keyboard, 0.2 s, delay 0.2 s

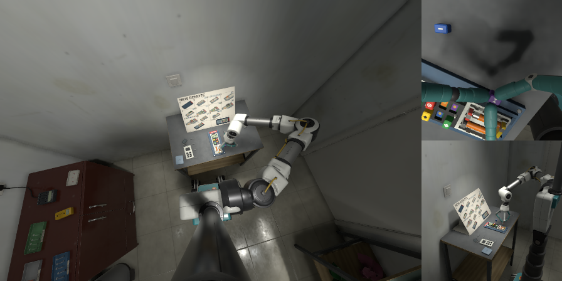R 106 1055 362, -12 99 -3, 19 -1 -98, 9, tips 0 -10 166, 10 5 167, -10 5 167. Base. Camera 1072, 0 93 36, 100 0 0

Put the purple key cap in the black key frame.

> a10 r2 w5 e18 l1 x3
